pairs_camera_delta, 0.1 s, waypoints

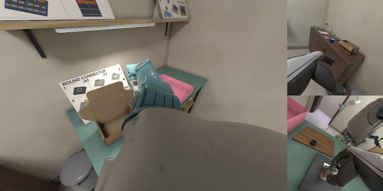R -50 9 782, 0 77 63, 31 60 -73, 37, tips 15 21 124, 24 73 126, 6 73 126. L -350 483 70, -31 -10 94, 90 -36 26, 96, tips 15 12 123, 21 -106 124, 4 -106 125. Base. Head -86 39. Camera 563, 0 -77 -63

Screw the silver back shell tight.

R: position x=-2 y=-1 z=-1 rotation rx=-0.1 ry=-21.9 rz=-18.0 grip=+1 thumb thumb_x=-1 thumb_y=+1 thumb_z=+0 index index_x=+0 index_y=-1 index_z=+0 middle middle_x=+0 middle_y=+0 middle_z=+0 | L: position x=+1 y=+0 z=+0 | base forward=+0 left=+0 turn_left=+0.0
